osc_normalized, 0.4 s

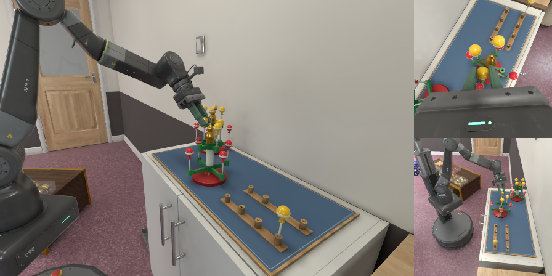R 597 241 203, 57 -23 -79, -36 -93 1, 25. Base. Camera 679 -455 378, -10 94 -32, 99 11 2

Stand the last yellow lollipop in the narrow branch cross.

[-0.002, 0.002, -0.006, 0.000, 0.000, 0.000, 0.31, 0.000, 0.000, 0.000]
